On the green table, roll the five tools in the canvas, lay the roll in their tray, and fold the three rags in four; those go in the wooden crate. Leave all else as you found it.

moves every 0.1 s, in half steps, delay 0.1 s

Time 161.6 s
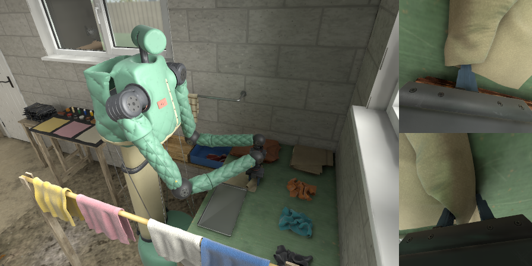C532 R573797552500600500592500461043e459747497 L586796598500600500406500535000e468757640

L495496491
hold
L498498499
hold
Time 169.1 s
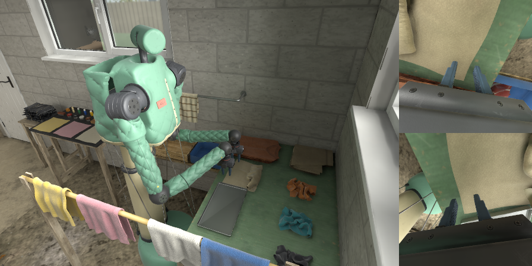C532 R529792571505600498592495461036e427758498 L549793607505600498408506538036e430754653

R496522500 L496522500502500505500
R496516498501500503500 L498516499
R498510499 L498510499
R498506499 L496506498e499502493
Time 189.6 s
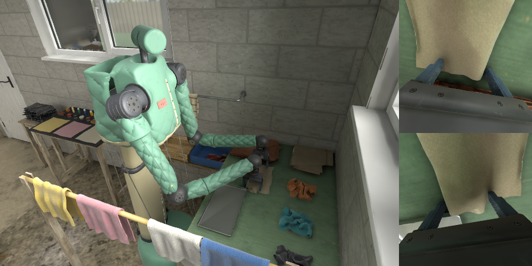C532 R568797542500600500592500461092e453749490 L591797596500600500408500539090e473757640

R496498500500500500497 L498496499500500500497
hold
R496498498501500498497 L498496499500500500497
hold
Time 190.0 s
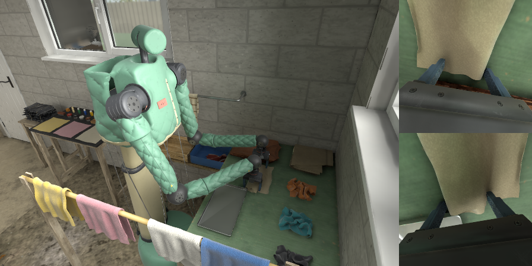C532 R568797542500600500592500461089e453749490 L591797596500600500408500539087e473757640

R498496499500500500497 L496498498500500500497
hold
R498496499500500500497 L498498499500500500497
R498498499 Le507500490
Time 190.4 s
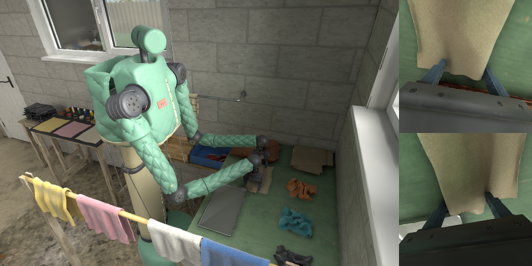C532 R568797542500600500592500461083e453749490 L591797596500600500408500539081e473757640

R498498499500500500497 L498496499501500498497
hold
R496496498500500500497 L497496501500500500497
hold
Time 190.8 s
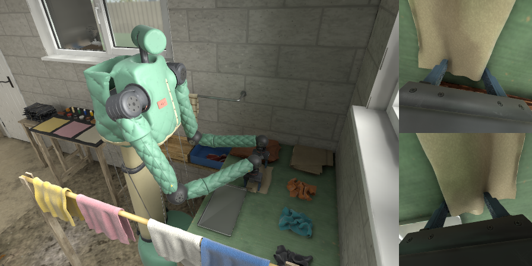C532 R568797542500600500592500461074e453749490 L591797596500600500408500539072e472757639

R498498499500500500497 L498496499500500500497
hold
R498496499501500498497 L496496498500500500497
hold
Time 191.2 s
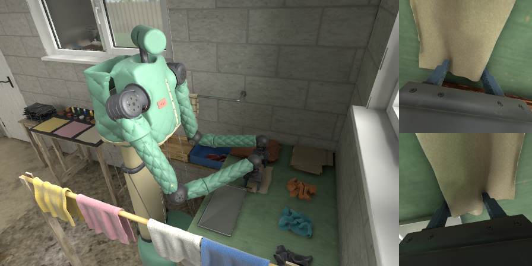C532 R568797542500600500592500461068e453749490 L591797596500600500408500539066e472757639

R496498498500500500497 L498496499500500500497
R498498499
R498498499500500500497 L498498499500500500497
R498496499
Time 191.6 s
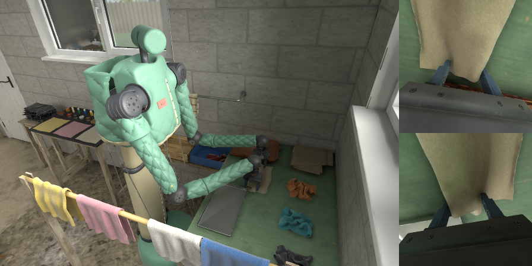C532 R568797542500600500592500461062e453749490 L591797596500600500408500539060e473757639

R498496499500500500497 L498496499501500498497
L498496499
R498498499500500500497 L498496499500500500497
R496498498
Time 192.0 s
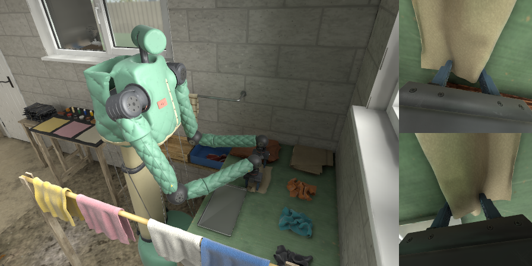C532 R568797542500600500592500461059e453749490 L591797596500600500408500539057e472757639

R496496498500500500497 L498496499500500500497
hold
R498498499500500500497 L496498498500500500497
hold
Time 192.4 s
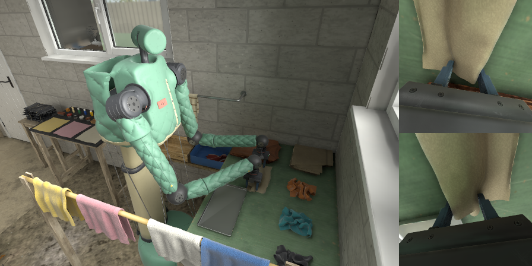C532 R568797541500600500592500461053e453749490 L591797596500600500408500539051e473757639

R498496499501500498497 L498496499500500500497
R498496499
R498498499500500500497 L498496499500500500497
hold
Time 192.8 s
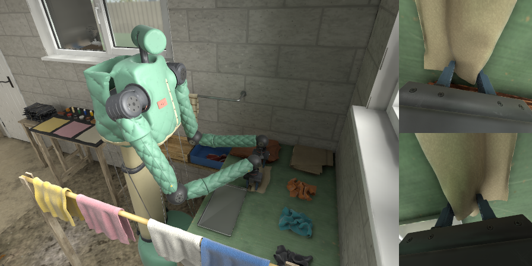C532 R568797541500600500592500461047e452749489 L591797596500600500408500539045e473757639

R497496501500500500497 L498498499501500498497
hold
R496496498500500500497 L496496500500500500497
hold
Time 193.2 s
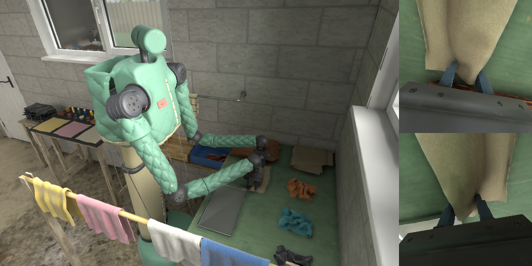C532 R568797542500600500592500461038e453749490 L591797596500600500408500539036e472757639

R498498499500500500497 L498496499500500500497
hold
R498498499500500500497 L498496499500500500497
hold
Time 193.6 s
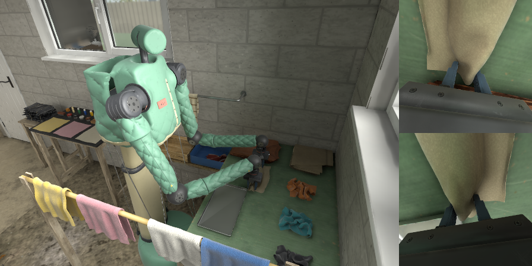C532 R568797542500600500592500461035e453749490 L591797596500600500408500539033e473757639

R496496498501500498497 L498496499500500500497
hold
R498496499500500500497 L498498499501500498497
hold
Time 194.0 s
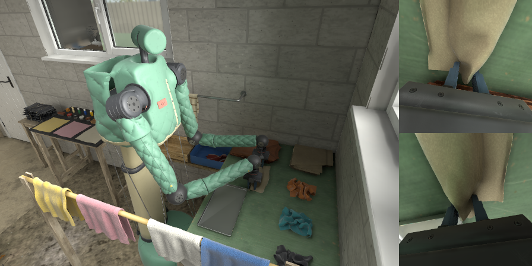C532 R568797542500600500592500461026e453749489 L591797596500600500408500539024e473757639

R498498499500500500497 L498496499500500500497
L498496499
R498498499500500500497 L496496498500500500497
R498498499
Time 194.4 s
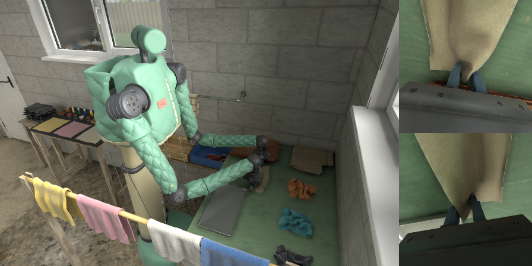C532 R568797542500600500592500461023e453749490 L591797596500600500408500539021e473757639

R498498499500500500497 L498496499500500500497
hold
R499498497500500500497 L498496499500500500497
hold
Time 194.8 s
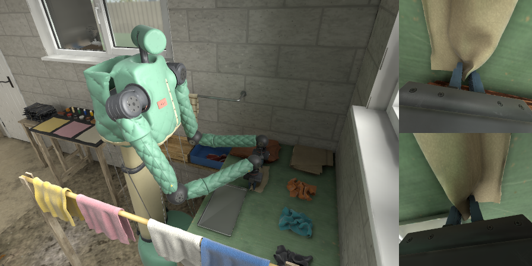C532 R568797542500600500592500461015e453749490 L591797596500600500408500539012e473757639

R496498498500500500497 L498498499500500500497
R496498498500500500495
R498494499500500500496 L498494499501500498497
R500488500 L496488498
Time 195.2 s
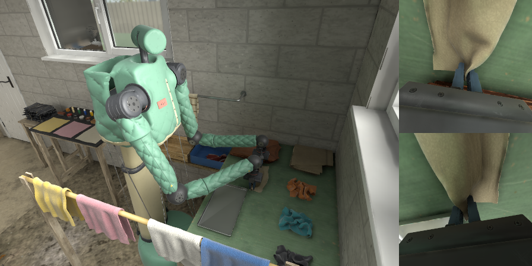C532 R568797541500600500592500461011e453749490 L591797596500600500408500539008e473757639

R499484502501500498497 L496484498500500500497
R497480501 L496480498
R498480499498500499497 L498478499
R498478499 L496476498501500498504
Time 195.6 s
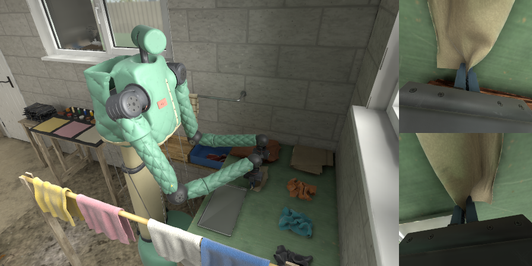C532 R568795542500600500592500461005e453749489 L591795596500600500408500539003e473757639

R497476501 L496476498
R497472501499498497504 L496474498499500497500
R498470499500498496500 L496472498500500496500e504500491
R496470498498500495500 L496470498498500495500
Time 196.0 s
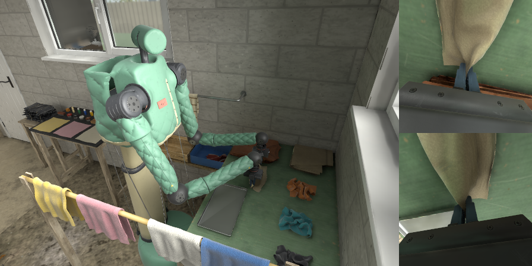C532 R568790542501600499592498462004e454749488 L591790596502600499408502539003e472757640

R494468499498500495500 L494468498
R494466499498500495500 L494464498498500495500
R496464498500500496500 L494462498
R496462498500500496500 L496462498498500495500
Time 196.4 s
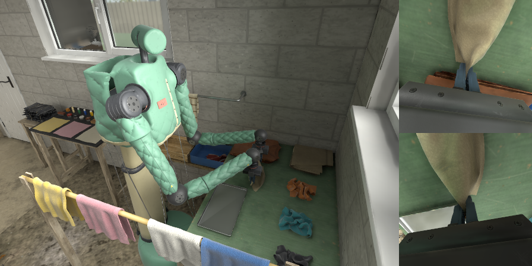C532 R568785542505600498592495462005e453749488 L590785596504600498408505539003e472757640

R496472498499500497500 L496472498
hold
R496496498
hold
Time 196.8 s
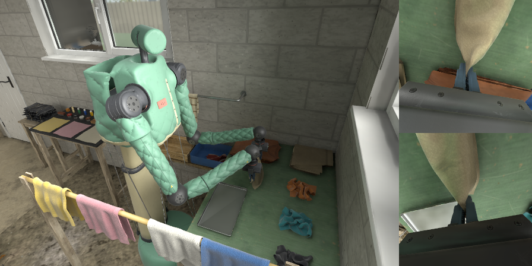C532 R568780542506600497592493462005e453748487 L590780595507600497408507539003e471757640

hold
hold
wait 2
R478494484499500497500 L480494487
R459494469 L460492472499500497500
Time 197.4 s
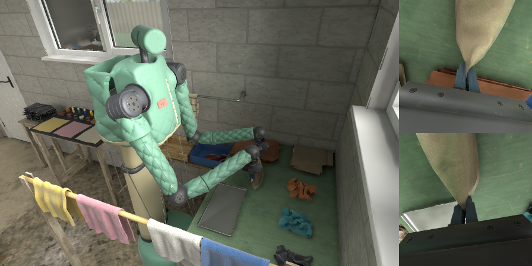C532 R567780542506600497592493462005e452749486 L590780595507600497408507539003e471757640

R447494462 L449492463e467508479
R449492463 L446492459e468508478
R450492463501500498500 L449492461e472506479
R453492462 L452494464501500498500e472506484
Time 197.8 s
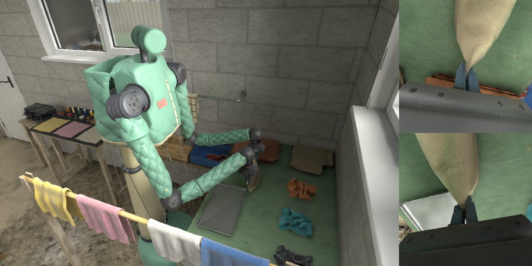C532 R557779534508600497592492462005e442751479 L580779588508600497408508539003e462758637

R451494466498500499500 L454494465
R450496463e456506475 L450494463498500499500
R450494463499500497500 L450492465498500499500
R450492463 L450494463
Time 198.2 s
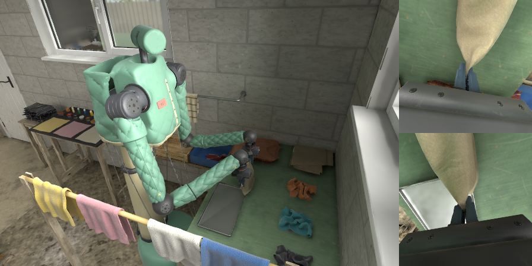C532 R548778527509600496592491462005e432752473 L570778581509600497408509539003e455759635

R449492461 L449492461499500497500
R452494464 L451494466e471504481
R471496477 L470494478e483502484
R488496493 L489496491
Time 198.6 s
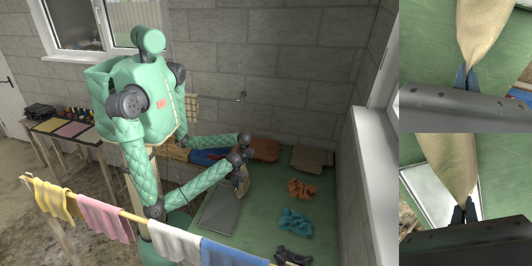C532 R539777521510599496592490462005e424752467 L561777574510599496408511538003e449759633

R498498499498500499500
hold
hold
hold
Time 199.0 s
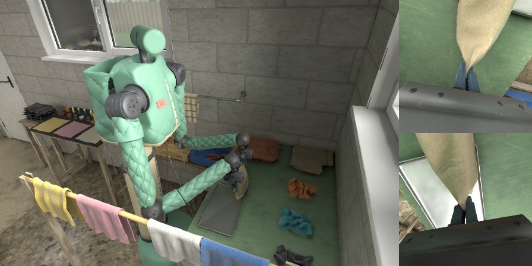C532 R538778520510599496592489462005e423752466 L560777573510599496408511538003e448759632

hold
L496498500
hold
L497498501
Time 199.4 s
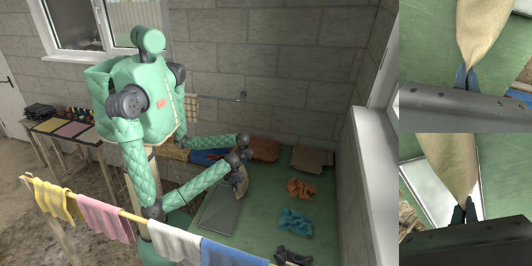C532 R538777520510599496592489462005e423752466 L560777573510599496408511538003e448759632

hold
hold
Re502504512
Re490514539
Re480522566
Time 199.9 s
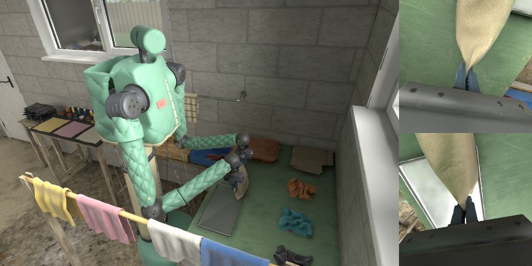C532 R538778519510599496592489462005e423752467 L560778573510599496408511538003e448759632

Re479522580
R499496502e480520583
Re483518584
Re484514582
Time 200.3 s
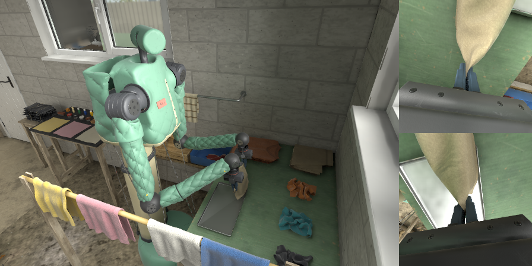C532 R538777520510599496592489462005e417758487 L560778573510599496408511538003e448760632

R498498499e492508555
L498496499
hold
hold
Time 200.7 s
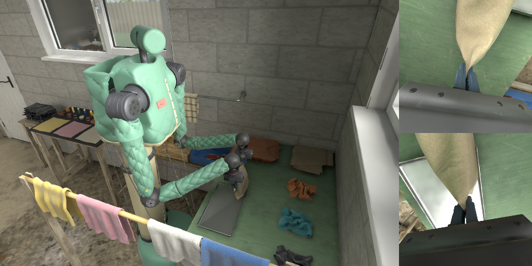C532 R538778520510599496592489462005e415759494 L560778574510599496408511538003e448760632

hold
hold
R481496483 L480496485
R464498467 L463498469
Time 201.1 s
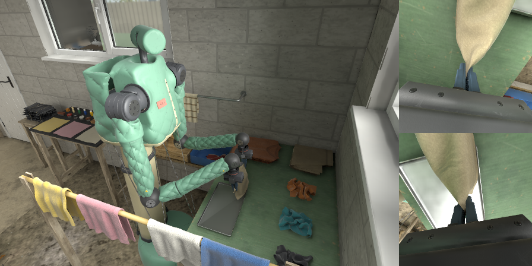C532 R538777520510599496592489462005e415759494 L560778573510599496408511538003e448760632

R455498459501500498500 L455498459
R453498458 L455496457e475500478
R455498459 L457498458499500497500e474500476
R456500460 L458500460
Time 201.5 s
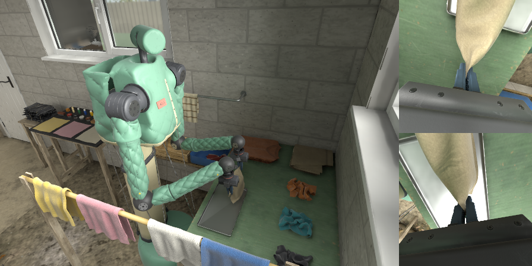C532 R529778511511599496592489462005e406759488 L551777565510599496408511538003e443760630

R458500460 L458500462
R458498462 L458498462
R458498462498500499500 L458498462
R458498462e456494481 L458498462e475498478
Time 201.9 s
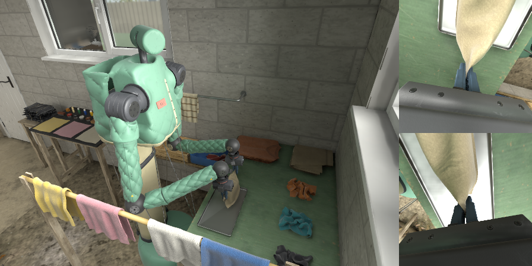C532 R519778502511599496592488462005e395757481 L541778556511599496408512538003e435759626

R458498460 L458498462e474498476
R461498464501502498500 L459498463
R473498477 L473498477
R489498491498500499500
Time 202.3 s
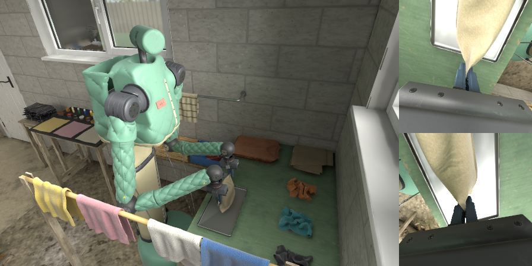C532 R512778495512599496591488461005e386756478 L534778549511599496408512538003e430759622

L499500502498500499500
hold
hold
hold
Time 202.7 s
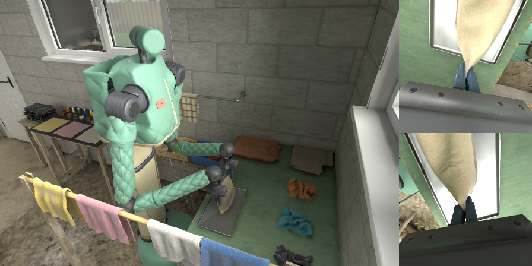C532 R512778495511599495592488462005e386756477 L534778549511599495408512538003e430759622

hold
R498496504 L498496504
hold
hold
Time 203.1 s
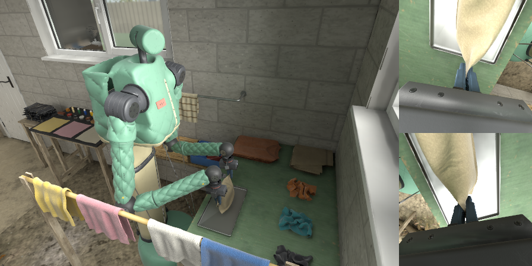C532 R512778495512599495592487462005e386756477 L534778549511599495408512538003e430759623

hold
hold
Re500508530
Re499512558
Re499512569
